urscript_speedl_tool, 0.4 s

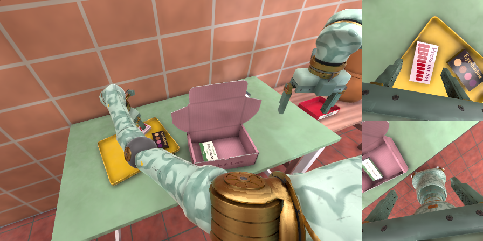R 336 355 399, 0 100 0, 100 0 -8, 110. L -256 570 598, 16 96 24, 84 0 -55, 79. Base. Camera 1420, -5 68 73, 100 7 0

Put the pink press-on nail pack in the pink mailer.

speedl(in_tool([0.000, 0.000, 0.000, 0.00, 0.00, 0.00]), a=5) # right
rq_move(0) # right
speedl(in_tool([-0.017, 0.013, 0.055, 0.00, 0.00, 0.00]), a=5) # left
rq_move(95) # left
set_base([0.000, 0.000, 0.000])
